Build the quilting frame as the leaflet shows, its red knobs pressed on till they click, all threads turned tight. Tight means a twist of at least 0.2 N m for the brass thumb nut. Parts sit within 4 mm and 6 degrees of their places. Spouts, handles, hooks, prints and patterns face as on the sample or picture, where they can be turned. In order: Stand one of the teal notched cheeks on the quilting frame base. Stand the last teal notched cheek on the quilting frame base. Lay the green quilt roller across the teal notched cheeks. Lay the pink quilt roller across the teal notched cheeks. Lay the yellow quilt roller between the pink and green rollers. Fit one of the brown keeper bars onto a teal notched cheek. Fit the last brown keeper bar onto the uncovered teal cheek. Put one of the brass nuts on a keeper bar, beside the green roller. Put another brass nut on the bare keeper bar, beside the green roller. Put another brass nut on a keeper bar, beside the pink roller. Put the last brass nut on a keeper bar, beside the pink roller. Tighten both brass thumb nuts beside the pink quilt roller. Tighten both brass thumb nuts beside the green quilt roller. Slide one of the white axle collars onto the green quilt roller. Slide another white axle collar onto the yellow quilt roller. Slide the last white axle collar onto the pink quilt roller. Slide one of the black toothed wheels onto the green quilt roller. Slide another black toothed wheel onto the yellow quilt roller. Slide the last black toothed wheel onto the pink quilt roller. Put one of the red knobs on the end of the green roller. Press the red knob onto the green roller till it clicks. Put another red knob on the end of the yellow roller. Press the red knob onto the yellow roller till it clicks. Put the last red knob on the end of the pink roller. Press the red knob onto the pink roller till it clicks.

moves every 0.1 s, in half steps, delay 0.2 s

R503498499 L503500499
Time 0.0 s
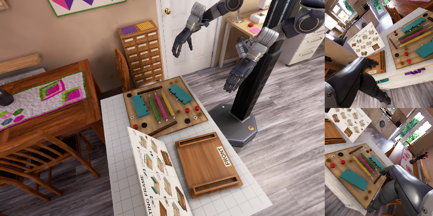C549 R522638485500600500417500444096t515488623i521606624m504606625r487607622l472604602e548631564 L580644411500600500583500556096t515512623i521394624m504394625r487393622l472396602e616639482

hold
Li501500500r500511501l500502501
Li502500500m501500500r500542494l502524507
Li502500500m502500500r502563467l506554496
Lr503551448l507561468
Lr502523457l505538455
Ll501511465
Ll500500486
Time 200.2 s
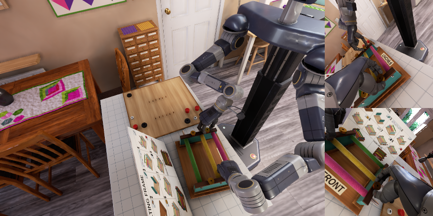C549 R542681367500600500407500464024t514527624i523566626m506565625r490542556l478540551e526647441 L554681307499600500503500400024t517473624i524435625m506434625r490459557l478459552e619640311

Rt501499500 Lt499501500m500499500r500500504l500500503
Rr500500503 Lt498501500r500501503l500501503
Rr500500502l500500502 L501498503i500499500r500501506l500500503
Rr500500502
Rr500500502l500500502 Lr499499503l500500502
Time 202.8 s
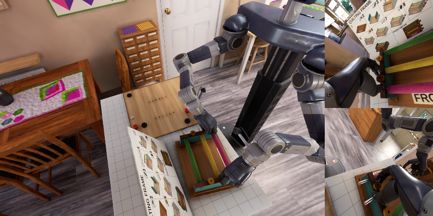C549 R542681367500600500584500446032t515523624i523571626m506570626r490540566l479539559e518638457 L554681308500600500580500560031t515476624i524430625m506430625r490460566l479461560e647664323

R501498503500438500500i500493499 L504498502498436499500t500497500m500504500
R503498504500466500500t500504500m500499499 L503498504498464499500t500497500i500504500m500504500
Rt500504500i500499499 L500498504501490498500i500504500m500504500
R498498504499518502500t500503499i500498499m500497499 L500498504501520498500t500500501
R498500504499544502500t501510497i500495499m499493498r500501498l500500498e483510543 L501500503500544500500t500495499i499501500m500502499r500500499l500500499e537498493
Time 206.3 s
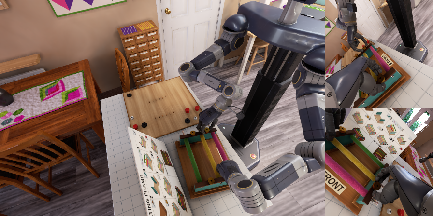C549 R542681367500600500407500463031t515524624i524570625m506570625r490540565l479539558e525644442 L554681307500600501502501400031t515476625i523430625m506430626r490459564l479461558e619639310

R501498503500436500500r500500501e472488562 L503498504498434499500r500501501
R501500503498412499500 L503498504498410499500r500501501
R502500505498398499500e472482593 L501498503500398500500
R502498505498394499500e476466582 L501498503502396501500
R501498503498402499500 L501498503502402501500
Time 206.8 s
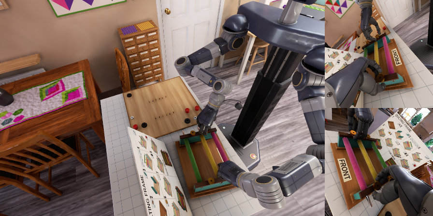C549 R542682367500600501440501420032t515524624i524570625m506570625r490540566l478539560e520642454 L554681307500600499556499417032t515476625i523430625m506429626r490460565l479461559e632645310

R497498501498412499500e490472535 L501498503500412500500e553532524
R497498501498418499500 L501498503500418500500
R497496501498420499500 L501500503500420500500
R502498501498418499500 L500500504500420500500
R502500501498414499500 L501498503500414500500
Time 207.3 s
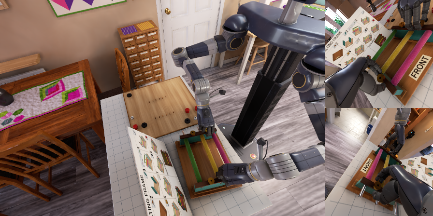C549 R542681367500600501523501403032t515524624i524570625m506570625r490540566l478539560e515634467 L554681307500600500599500489032t515476625i523430625m506429626r490460566l479461559e649656317

R501500503500406500500 L501498503500406500500
R501498503500400500500e511492418 L501498503498400499500e460514505
R502498501500396500500 L502498501498396499500
R502498501498404499500t500504500i500496500m500495500 L500498500500404500500t500494500i500504501m500506500
R501498503498426499500e521476426 L501500503500426500500e434498499
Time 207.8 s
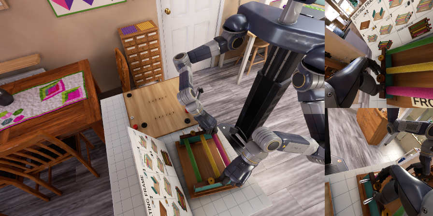C549 R542681367500600500589500454032t515524624i524570625m506570625r490540566l478539560e517636455 L554681308500600500573500568032t515476625i523430625m506429626r490460566l479461559e647663321

R501498503500452500500i500496500m500495500 L501498503498452499500t500494500i500505500m500506500
R500498504499478502500t500503500i500496500m500496500 L501498503498476499500t500498499i500502499m500501499
R500500504499504502500i500496500 L501498503501504498500t501492498i500504499m500503499r500500499l500500499
R500500504502530501500t500504499i499499500m500497499r500500499l501500499 L501500503501532498500t501487496i499505498m500505497r500500497l501500497
R501500503502558501500t501510497i499497498m500495497r500500497l501500497 L502498501498558499500t501491497i500503499m500504498e549498495
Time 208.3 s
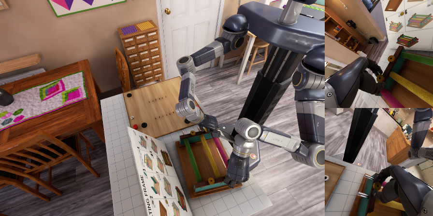C549 R542681367500600500600500502022t515527624i524565625m506564626r490540566l478539560e522631438 L554681307499600500532500595023t515472625i523435625m506435625r490460566l479461559e633663322

R499500502499584502500t502514496i499495498m500492496e477518580 L501498503500582500500t500490497i500504499m500505498r500500497
R498500504499598502500t502512497m500493497r500500497l501500497 L501498503500598500500t500488497i500505499m500506498r500500497l500500498
R500498504498602499500t502513497i499494499m499492497r500500497l501500498e485510586 L500498504500602500500t500486496i499506499m500507498l500500498
R499498502498598499500t502515495i499493498m499490496l501500498 L501498503500598500500t500483495i499507498m500508497r500500497l500500498
R499498502498590499500t502516495r500500497l500500498 L500498500502590501500t500481494i499508498m500509497r500500497l501499498
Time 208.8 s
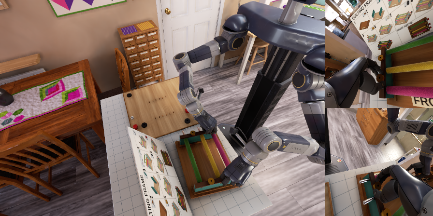C549 R542681367499600501578501438019t515530623i524563625m507564625r490540562l479539556e517636455 L554681308501600500585500552019t516470624i524437625m506436625r490460561l479461556e647662321

R499498502500582500500t501518494i499490497m500488495l500500498 L500498500502584501500t500480494l500499498
R499498502500580500500t501515496i499492498m500489496r500501497l500500498e498496519 L499498502501582503500r500499498l500499498
R499500502500582500500t501516495l500501498 L499498502502582501500m499509496l500499498
R499500502500584500500r500501498 L499498502500582500500
R499498502500588500500t501518494i498492498m499489496l500501499 L499498502500588500500r499499499l500499499
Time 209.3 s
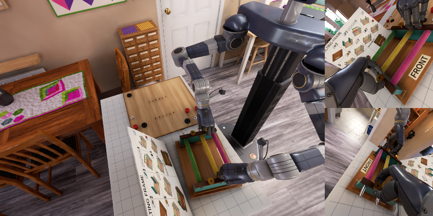C549 R542681367500600500500500400018t515530624i524563625m507564625r490540558l479540553e516635467 L554681307500600500594500465018t516469624i524438625m506436625r490459558l479459552e648654315

R499498502499594502500r499501499l500501499e511514441 L498498504500594500500e426452473
R497498501499600502500 L498498504500600500500t499482494m500509497r500499499
R497498501500602500500r500501499l500501499e525514408 L498498504500602500500
R496498503500586500500 L498498504501586498500
R498498504499562502500t501515496i499494498m500491497r500501499 L497496505499564497500t499486495i499506498m500507497r500499499
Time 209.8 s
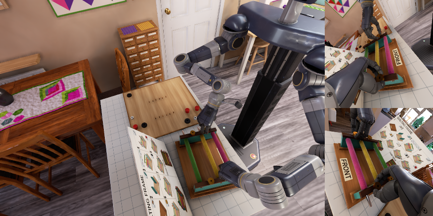C549 R542681367500600500429500430018t515530624i524562625m506563625r490541557l478541551e518638455 L554681307499600500541500409018t516469624i524437625m506436625r490458556l478458551e634645310

R498498504502534501500t501506499i500498500m500497499r499500500 L499496506498536499500t500495499i499502499m500503499r499500500
R498498504502512501500t500499500i500501500m500501500l500500501 Lt500501500i500499500m500499500r500501500
Rt500499500i500503500m500502500 Lt500502500i500498500m500498500r500501500
R501500503500500500500t500498500i500504500m500504500 Lt499503500i500497500m500497500
R501500503t500497500i500505500m500505500 Lt499503500i500496500m500496500
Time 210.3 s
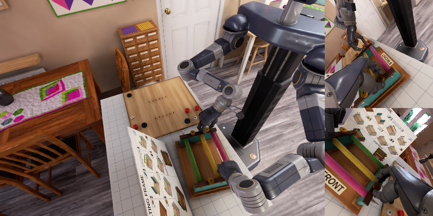C549 R542681367500600500407500463022t515526624i524563625m506564625r489542556l478542552e523640442 L554681307499600500503500400022t517472624i524436625m506435625r490459556l478458551e620638310

Rt500497500i500505500m500505500r501498503l501498503 Lt499505500i500496500r500501504l500500502
Rt500497500i500504500r501499506l500499503 Lt499504500i500497500m500497500r500501503l500501503
Rt500499500l501498505 Lt499502500i500498500r500501507l501502506
Rr500500503l500500503
Rr500500502 L501498503l500500503
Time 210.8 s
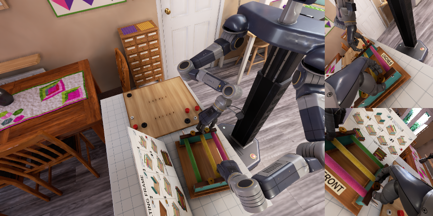C549 R542681367500600500407500463032t515523624i524569625m506570625r490540561l478540554e523640442 L554681307500600500503500400032t516477624i524431625m506430625r490460559l478459554e620638310

Rr500500502l500500502 Lr500500502l500500502
Rr500500502 Lr500500502
Rr500500502
Rr500500502l501500501 Ll500501501
R501498503500498500500 L501498503500498500500
R501498503500480500500e489492519 L501498503500482500500e514502498
R501500503500458500500l500499501 L503500504500458500500
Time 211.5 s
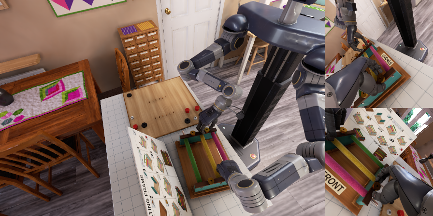C549 R542681367500600500407500462032t515523624i524570625m506570625r490540565l478540559e523640442 L554681307500600500503500400032t515477624i524430625m506430625r490460565l479461559e620638310

R500500504500430500500e471484568 L502500505500430500500
R502498505498408499500 L502498505500408500500
R502498505498400499500 L501498503500398500500e587546513
R501498503498398499500e481470575 L501498503500398500500
R499498502498406499500e485462553 L501498503500408500500
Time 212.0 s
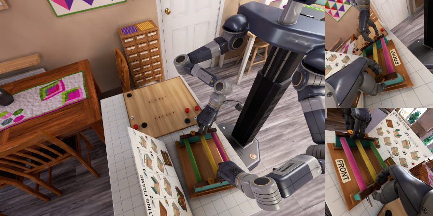C549 R542681367500600501437501423032t515523624i524570625m506570625r490540566l479539560e518638455 L554681307500600500550500414032t515477624i524430625m506430625r490460566l478461559e633645310

R499498502498418499500 L501498503499418502500
R497498501498422499500 L501500503499422502500
R497496501498422499500 L500498504502422501500
R500496500498422499500 L500498504502422501500
R502500501500418500500 L501498503500418500500
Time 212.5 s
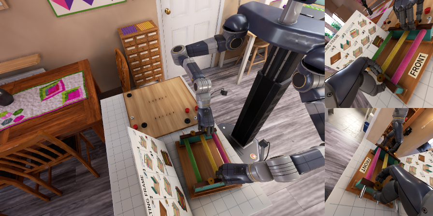C549 R542681367500600501516501401032t515523624i524570625m506570625r490540566l479539560e515631468 L554681307500600499598500481032t515477624i524430625m506430625r490460566l478461559e650655316

R503500504500410500500 L501500503500408500500
R503500504500402500500e511498423 L501498503500402500500e458514504
R501498503500396500500 L501498503499398497500
R500496500498402499500t500505500i500496500m500495500 L500498500498402499500t500495500i499504500m500505500
R502498501498424499500e522478422 L500498500498422499500e431500500
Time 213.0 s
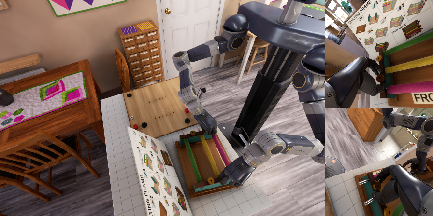C549 R542681367500600501583501444032t515523624i524570625m506570625r490540566l479539560e517634455 L554681308499600501581500559032t515477624i524430625m506430625r490460566l478461559e648661320

R503498504500450500500i500496500m500495500 L503500504500448500500t500495500i500504500m500505500
R502498505499476502500t500504500i500496500m500496500 L503498504500474500500t500495500i500504500m500504500
R500500504499500502500t500501500i500499500m500498500 L503498504499500497500t500499500i500501500m500501500
R501500503502528501500t501508498i499497499m500496498r500500498l500501498 L500498504499528497500t500494499i500501500m500502499
R499500502502554501500t502514496i499494498m500493497r500500497l501500497 L500500504501556498500t501489497i499504499m500504498r500500497l501499498e547496494
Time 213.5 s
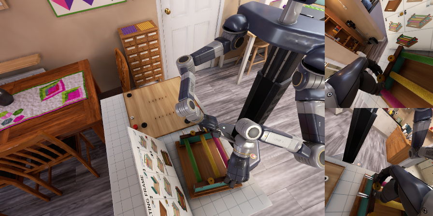C549 R542681367501600500600499502022t515528624i524565625m506565626r490540566l479539560e521630439 L554681307499600500532500595022t515472625i524435625m506435625r490460566l478461559e634662320

R500500504499580502500t502514496l501500497e476516582 L501500503501582498500t501485495i499506498m500507497
R500500504499598502500t502515496i499492498m499492497r500500497l501501497 L501498503500598500500t500489496i499504498m500506498r500500497l501499497
R500500504498602499500t503517495i499491498m499491497r500500497l501500497e483508590 L501498503501602503500t500487496i499505499m500506498r500500497
R501498503498598499500t503519494i498490497m499490496l500500498 L501498503501598503500t500485495i499506498m500508497r500500497l500500498
R501498503498590499500r500500497l500500498 L501498503499590502500t500483494i499508498m500509497r500500497l500500498
